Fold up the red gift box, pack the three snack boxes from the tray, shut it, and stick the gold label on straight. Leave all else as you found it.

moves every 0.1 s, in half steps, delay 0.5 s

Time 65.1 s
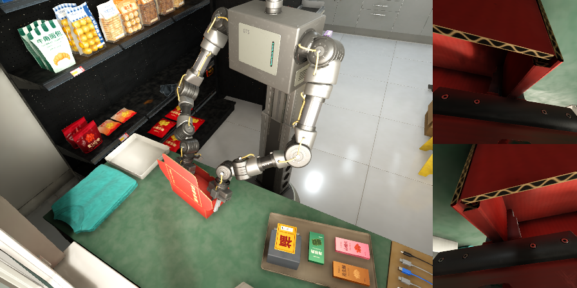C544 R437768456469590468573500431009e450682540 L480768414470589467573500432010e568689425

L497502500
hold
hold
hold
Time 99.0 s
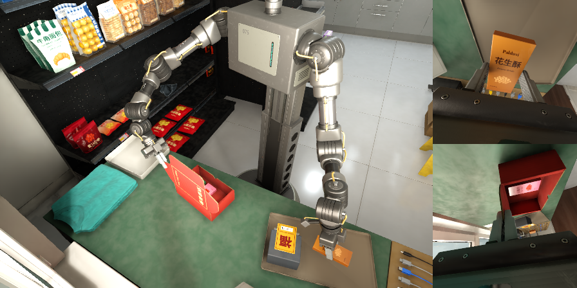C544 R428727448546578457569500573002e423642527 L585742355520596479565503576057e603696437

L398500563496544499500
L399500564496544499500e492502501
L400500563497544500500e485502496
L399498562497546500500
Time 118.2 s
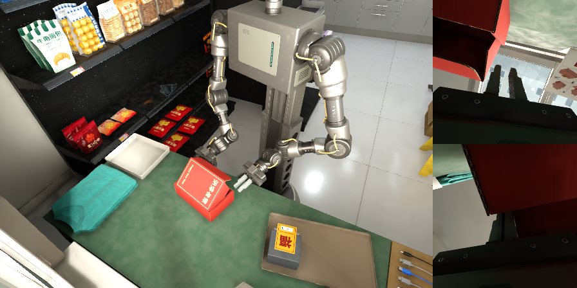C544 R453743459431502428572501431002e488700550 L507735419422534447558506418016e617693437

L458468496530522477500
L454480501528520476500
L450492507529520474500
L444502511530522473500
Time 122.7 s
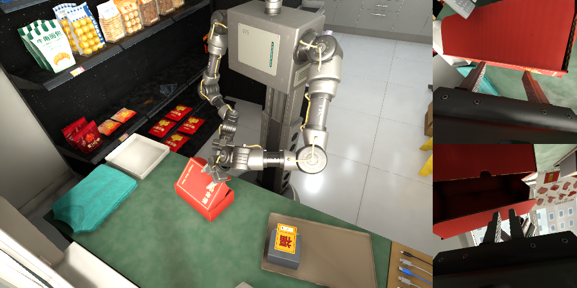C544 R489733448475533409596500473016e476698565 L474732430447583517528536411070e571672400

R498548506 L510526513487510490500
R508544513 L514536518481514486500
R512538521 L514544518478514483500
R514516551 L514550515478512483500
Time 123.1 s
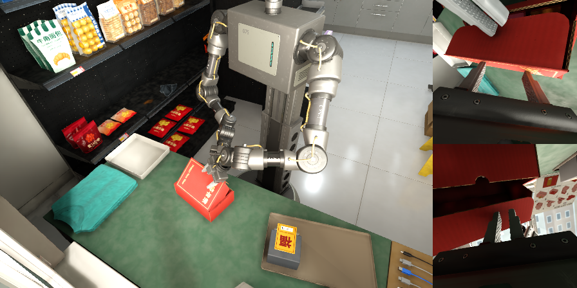C544 R486739443476534409597499475016e475698560 L474732431447583517527535410070e571672401

R513496582 L510550513478508483500
R496484602e471490588 L507552510478506483500
R477482598e459482584 L506552509476506482500
R468486569499500502500e462482561 L504548505482504484500
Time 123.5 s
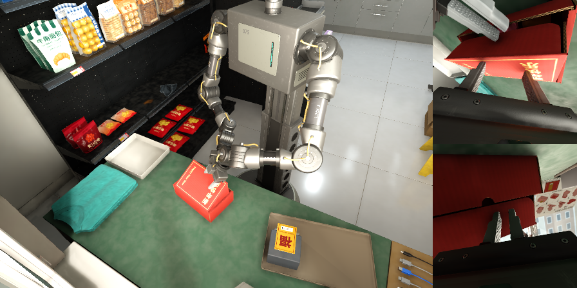C544 R486747445476534409597500475016e478698560 L477738434455589511522523405070e566672402

R478492539 L502538501488502489500
R490496513 L502522501
R498500503
hold
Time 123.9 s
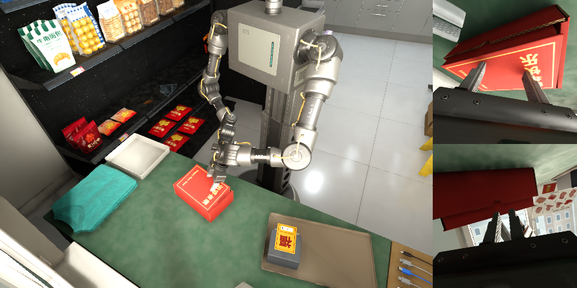C544 R486745461476535409597500475016e474697574 L478748436465594499518506402070e559674407

R498502499 L502510501503500500500
hold
L502510501
hold
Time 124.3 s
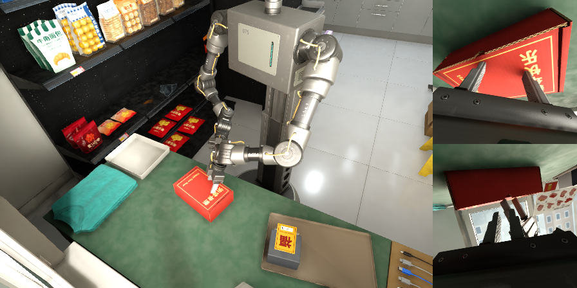C544 R483744466476534409597500475016e472695579 L478751436469595493518499402070e555674410

R498498499501500498484 L504506498504502501500
R496490502505502494500 L516488489510518513500
R492480507510504487500 L531464478515536526500
R493474510513504482500 L549448464517546538500
R496470509514504481500 L560442460515548544500
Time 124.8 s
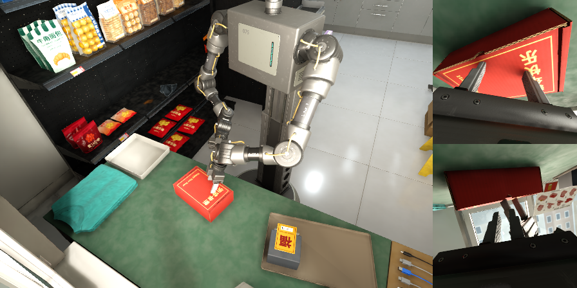C544 R483744466476534409597500475016e472696579 L478751436469595493518498402070e555674410

R494472511515504484500 L574454451510542550500
R490472510513506482500 L585466444506536555500e678464463
R487476508513506482500 L597474438503530560500e674462481
R488478503514506481500 L603476432502528561500
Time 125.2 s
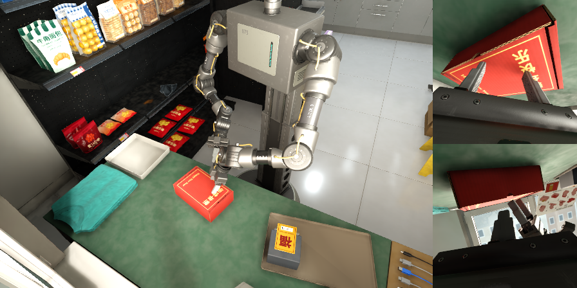C544 R482741467477540411596495473000e469694581 L483746433458590506499506400070e569671401

R484484495514504481500 L604476431500526563500
R478490489514504481500 L604476431500526563500
R471494478513504482500 L604478435494524558500
R469498472513506482500 L597482440488518553500
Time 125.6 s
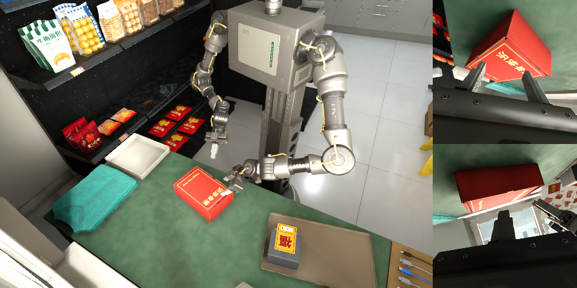C544 R480736469479551416594486469000e464692583 L498740424435572523473506404070e600665393

R466502469514506481500e450476457 L590490447476508545500
R467502468514504481500 L582496451467498538500
R466502469516504482500 L572502457456486529500
R466502469516504482500 L564506461449478524500
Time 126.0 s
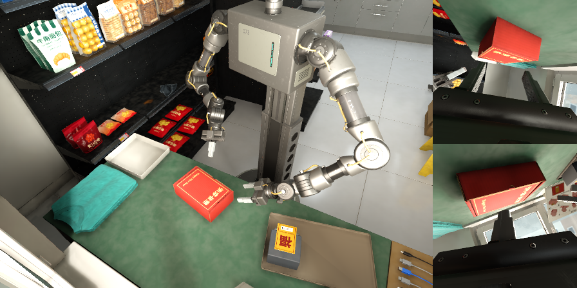C544 R477734467484560422591478464000e457689580 L517736411418544535457493410070e620659394

R466502469514506481500 L561510466444474521500
R467504470514504481500 L558510466443472520500
R468504469514504481500 L558510466443470520500
R468502469514504481500 L560508467443470520500
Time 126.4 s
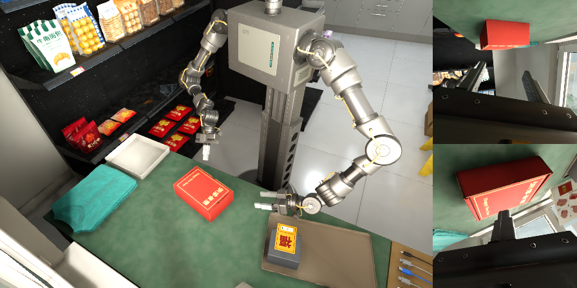C544 R471734461489569428587471459000e449685572 L533735402409529529461465415070e630659398

R467502468514506481500 L561508466442470521500
R467502470516506482500 L561506466442470521500
R468502469516504482500e482474437 L560508470444470521500
R468500469514504481500 L559508472444470518500
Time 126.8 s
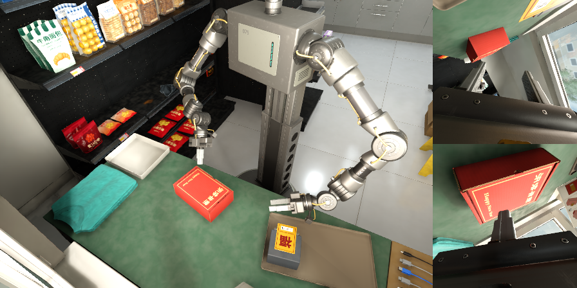C544 R464735455495576435581465453000e444682563 L544737396403523504481432429070e638662406

R466500469513504482500 L555522474448468509500
R468502469514506481500 L548536476451464498500
R467500468516506482500 L540556483458460483500
R470500470515504484500 L532566487464458475500
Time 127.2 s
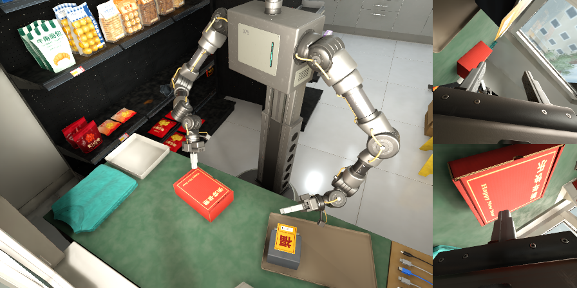C544 R458735449502582443575461447000e441678552 L556739389402507479503410457070e639673420

R480498480508502489500 L520550490479470482500
R492500491 L506526495492484491500
hold
hold
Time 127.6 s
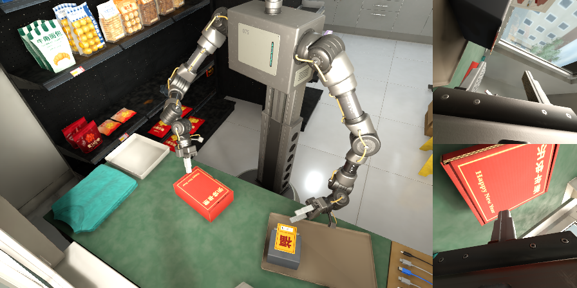C544 R451735443512586451567457440000e439673541 L566746385410498456506400493070e632686436

hold
hold
L489500492500500500460
L476500485500500500460
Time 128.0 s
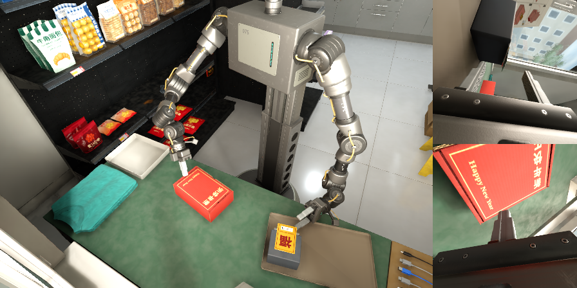C544 R449735441515587453565456438000e439671535 L568751384415500447500400500070e627690441

L470498480500500500460
L469500482500500500469
L470500480e476504482
L470500483
L481500488
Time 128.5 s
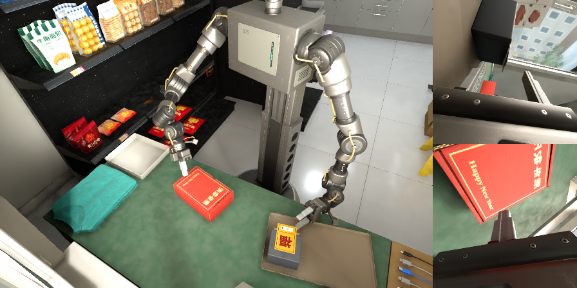C544 R449735441514587453565456438000e439671535 L567751383415500447500400500061e626690440

hold
hold
hold
hold
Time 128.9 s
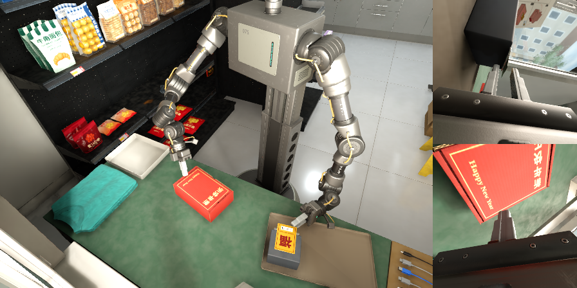C544 R449735441514587453565456438000e439671535 L561751379415500447500400500022e623691437

L500500500500500500478
hold
hold
hold
